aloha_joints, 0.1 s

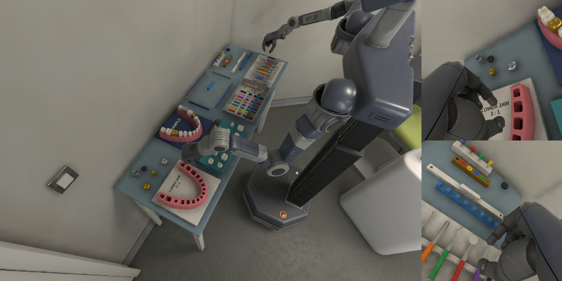R joints 85 90 -124 76 117 -22 -25, 456 -527 119, -1 1 -100, 100 -2 -1, 12, tips 15 28 125, 15 65 125, 6 44 74, -9 41 65, -21 39 60. L joints 45 24 -13 101 15 -88 -12, 475 414 174, 0 0 -100, -97 -26 0, 8, tips 15 -31 124, 15 -63 125, 6 -44 75, -10 -40 66, -21 -39 60. Torso joints 709. Base. Camera 201 781 1025, 25 -48 -84, -89 -46 0
[0.782, 0.419, -0.232, 1.757, 0.259, -1.533, -0.205, 0.08, 0.015, -0.031, 0.124, 0.015, -0.063, 0.125, 0.006, -0.044, 0.075, -0.010, -0.040, 0.066, -0.021, -0.039, 0.060, 1.480, 1.573, -2.158, 1.328, 2.043, -0.389, -0.432, 0.12, 0.015, 0.028, 0.125, 0.015, 0.065, 0.125, 0.006, 0.044, 0.074, -0.009, 0.041, 0.065, -0.021, 0.039, 0.060, 0.709, 0.000, 0.000, 0.000]

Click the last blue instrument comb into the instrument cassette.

[0.782, 0.419, -0.231, 1.759, 0.260, -1.534, -0.205, 0.09, 0.015, -0.030, 0.125, 0.015, -0.064, 0.126, 0.006, -0.044, 0.075, -0.010, -0.040, 0.066, -0.021, -0.039, 0.060, 1.316, 1.553, -2.199, 1.236, 1.995, -0.338, -0.291, 0.12, 0.015, 0.028, 0.125, 0.015, 0.065, 0.125, 0.006, 0.044, 0.074, -0.010, 0.040, 0.065, -0.022, 0.039, 0.060, 0.709, 0.000, 0.000, 0.000]
